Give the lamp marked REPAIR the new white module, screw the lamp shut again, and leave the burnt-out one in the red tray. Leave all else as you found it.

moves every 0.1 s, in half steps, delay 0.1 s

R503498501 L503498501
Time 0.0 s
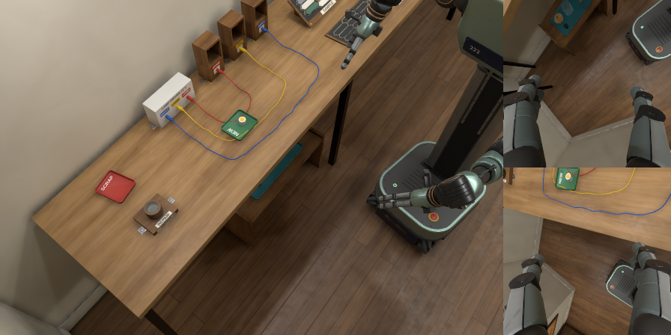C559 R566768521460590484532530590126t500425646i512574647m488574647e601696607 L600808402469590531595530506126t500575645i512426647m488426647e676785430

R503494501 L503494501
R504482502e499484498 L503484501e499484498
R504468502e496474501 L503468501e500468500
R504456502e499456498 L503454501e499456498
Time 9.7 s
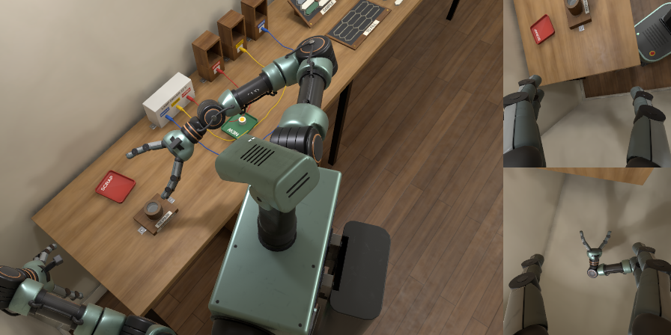C559 R415754403420530449558523422126t500425646i512574647m488574647e535718461 L360778342509590542558530424126t500575645i512426647m488426647e425755294

R493542574447562503500
R507552581454562499500
R523564583459560496500
R534570583465558494500
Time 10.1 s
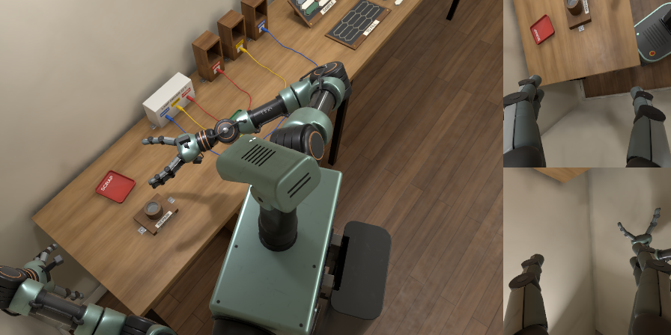C559 R415765421403517481518491402126t500425646i512574647m488574647e545732453 L360778342509590542558530424126t500575645i512426647m488426647e425755294

R543568574472552494500
R548562562478544493500
R544554550483536492500
R537542535488528493500
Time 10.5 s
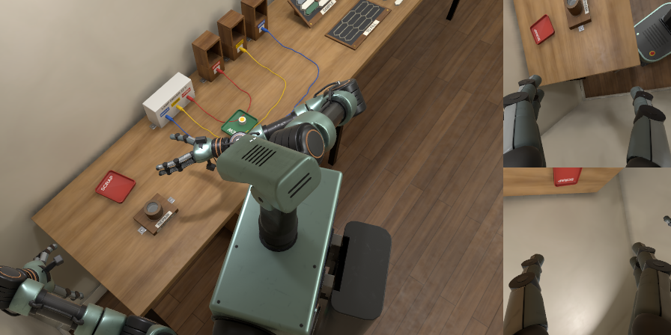C559 R424779436403521511484474405126t500425646i512574647m488574647e553738445 L360778342509590542558530424126t500575645i512426647m488426647e425755294

R526526521492518495500
R515510509
R506500501
hold
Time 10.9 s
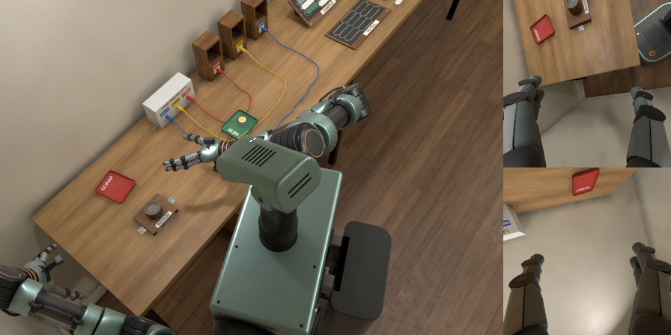C559 R427783440404524518476471408126t500425646i512574647m488574647e555738444 L360778342509590542558530424126t500575645i512426647m488426647e425755294

hold
hold
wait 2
R504494495
R504494495500502500500
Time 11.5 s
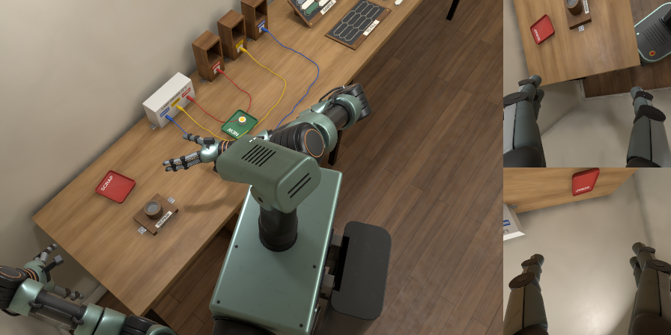C559 R427783439404524518476471407126t500425646i512574647m488574647e555738444 L360778342509590542558530424126t500575645i512426647m488426647e425755294

hold
hold
R502498496496500501500t500502500i500498500m500498500
R498500494490502499500t500511500i500489500m500489500
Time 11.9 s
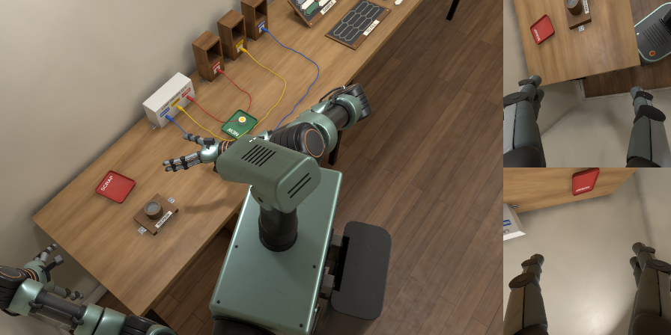C559 R427783439405524518475470408126t500425646i512573647m488573647e555739443 L360778342509590542558530424126t500575645i512426647m488426647e425755294

R496504491482504498500t500512500i500488500m500488500
R494504487475506497500t500510499i500489499m500489499
R493506485469506496500t500508499i500490499m500490499
R492508484463508495500t500506500i500489500m500489500
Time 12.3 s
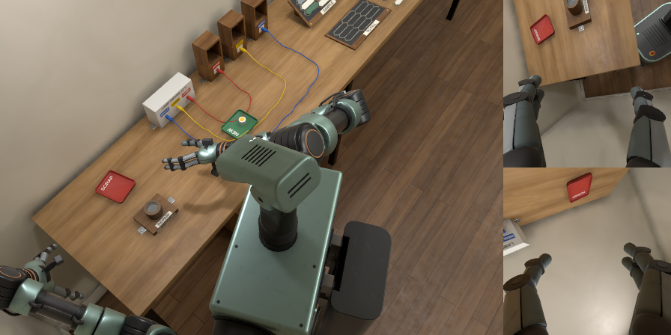C559 R426785437406529517471455416102t500439645i512558647m488558647e555743441 L360778342509590542558530424126t500575645i512426647m488426647e425755294

R489508483463510495500t500506500i500488500m500488500
R489508483463512495500t500506500i500494500m500494500
R491508482463512495500t500507500i500495500m500495500
R491510482463512495500t500508500i500497500m500497500
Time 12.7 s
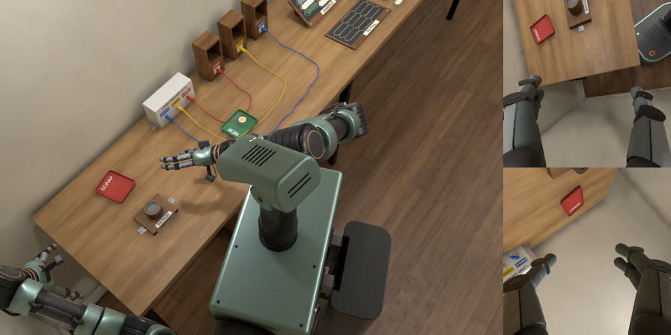C559 R423787434408537516462435434085t500446646i512549646m488549646e554750435 L360778342509590542558530424126t500575645i512426647m488426647e425755294

R491510482463512495500t500499500i500496500m500496500
R490510485463512495500t500507501i500490500m500490500
R490508485463514495500t500503500i500499500m500499500
R490508485465514494500t500506500i500497500m500497500
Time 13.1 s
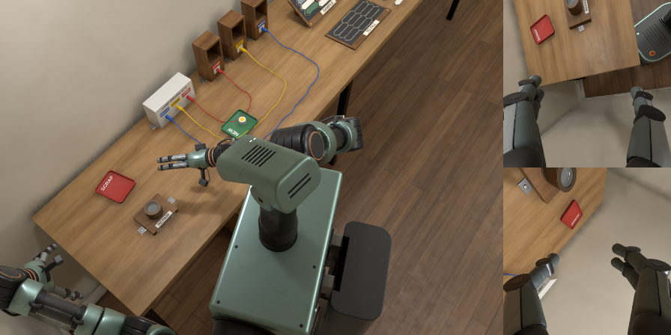C559 R421790431411544514455422457072t500452646i512542647m488542647e552758429 L360778342509590542558530424126t500575645i512426647m488426647e425755294

R491508482465516494500t500501499i500504500m500504500
R489508483465516494500
R489508483465516494500
R490510485465518494500
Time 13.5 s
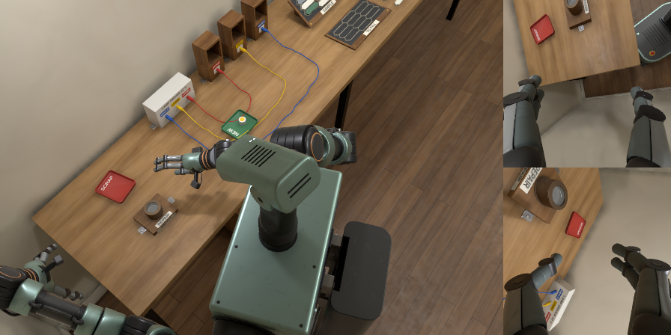C559 R418792427415551512448416484074t500454645i512545647m488545647e548765423 L360778342509590542558530424126t500575645i512426647m488426647e425755294

R490510485467518493500
R490510485467518493500
R490508485467518493500
R490508485467520493500
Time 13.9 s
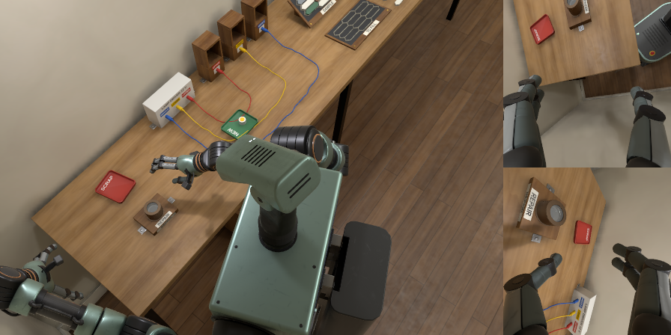C559 R416795424419558509443419513075t500453645i512545647m488545647e542771417 L360778342509590542558530424126t500575645i512426647m488426647e425755294

R490510485470520494500
R489510483470520494500
R489508483468522492500
R492508484468522492500
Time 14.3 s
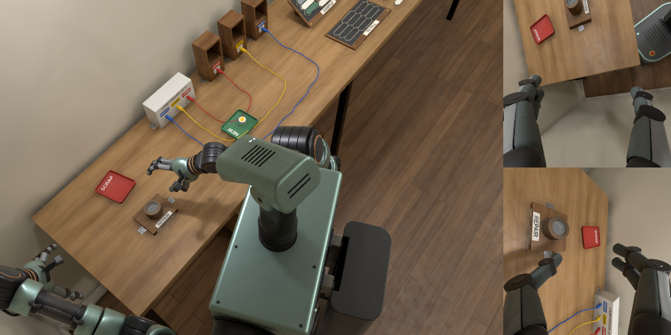C559 R413798421424564507443428540075t500453645i512545647m488545647e536776410 L360778342509590542558530424126t500575645i512426647m488426647e425755294

R490510485471522492500
R490510485470524491500
R490510485470524491500
R491510487471524492500
